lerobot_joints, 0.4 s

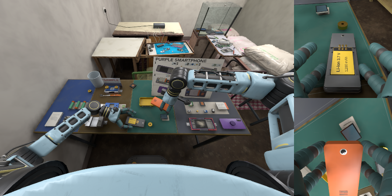R joints 87 43 -99 115 84 -78 -77, 407 -113 101, 0 5 -100, -86 51 2, 46, tips 19 -31 130, 19 32 131, -19 32 131, -19 -31 131. L joints 9 47 -36 99 111 -66 -1, 353 93 28, -16 -89 -42, -98 17 0, 74, tips 19 45 131, 19 -45 131, -19 -33 131, -19 32 131. Torso joints 675. Base. Head 0 55. Camera 125 0 592, 57 0 -82, 0 -100 0
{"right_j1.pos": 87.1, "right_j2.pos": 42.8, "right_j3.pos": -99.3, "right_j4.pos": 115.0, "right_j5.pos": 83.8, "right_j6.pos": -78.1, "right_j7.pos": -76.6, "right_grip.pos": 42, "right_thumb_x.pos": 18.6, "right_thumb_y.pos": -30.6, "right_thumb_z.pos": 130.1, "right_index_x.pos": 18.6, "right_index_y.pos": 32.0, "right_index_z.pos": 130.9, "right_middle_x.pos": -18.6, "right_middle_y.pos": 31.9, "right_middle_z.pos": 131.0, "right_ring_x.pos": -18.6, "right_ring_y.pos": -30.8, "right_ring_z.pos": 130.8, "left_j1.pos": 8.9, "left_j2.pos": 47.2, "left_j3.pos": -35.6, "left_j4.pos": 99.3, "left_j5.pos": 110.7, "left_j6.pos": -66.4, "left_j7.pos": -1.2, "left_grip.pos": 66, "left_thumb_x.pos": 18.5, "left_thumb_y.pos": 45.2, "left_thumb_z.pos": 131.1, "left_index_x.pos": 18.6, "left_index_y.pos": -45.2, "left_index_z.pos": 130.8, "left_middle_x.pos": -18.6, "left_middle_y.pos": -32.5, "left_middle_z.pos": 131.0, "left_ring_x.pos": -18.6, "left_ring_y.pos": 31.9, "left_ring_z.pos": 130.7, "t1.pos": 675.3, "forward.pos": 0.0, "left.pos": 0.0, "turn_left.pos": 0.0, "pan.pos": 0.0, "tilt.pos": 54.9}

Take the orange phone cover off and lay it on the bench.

{"right_j1.pos": 84.0, "right_j2.pos": 50.9, "right_j3.pos": -101.3, "right_j4.pos": 106.2, "right_j5.pos": 82.2, "right_j6.pos": -75.0, "right_j7.pos": -78.8, "right_grip.pos": 28, "right_thumb_x.pos": 18.6, "right_thumb_y.pos": -5.5, "right_thumb_z.pos": 123.0, "right_index_x.pos": 18.6, "right_index_y.pos": -8.8, "right_index_z.pos": 114.0, "right_middle_x.pos": -18.6, "right_middle_y.pos": -8.3, "right_middle_z.pos": 114.2, "right_ring_x.pos": -18.6, "right_ring_y.pos": 8.3, "right_ring_z.pos": 114.2, "left_j1.pos": 8.8, "left_j2.pos": 46.8, "left_j3.pos": -35.8, "left_j4.pos": 98.6, "left_j5.pos": 110.6, "left_j6.pos": -66.4, "left_j7.pos": -1.8, "left_grip.pos": 67, "left_thumb_x.pos": 18.5, "left_thumb_y.pos": 45.4, "left_thumb_z.pos": 130.8, "left_index_x.pos": 18.6, "left_index_y.pos": -45.8, "left_index_z.pos": 130.7, "left_middle_x.pos": -18.6, "left_middle_y.pos": -18.0, "left_middle_z.pos": 128.0, "left_ring_x.pos": -18.6, "left_ring_y.pos": 17.6, "left_ring_z.pos": 127.8, "t1.pos": 679.4, "forward.pos": -0.1, "left.pos": 0.1, "turn_left.pos": 0.0, "pan.pos": 0.0, "tilt.pos": 55.0}
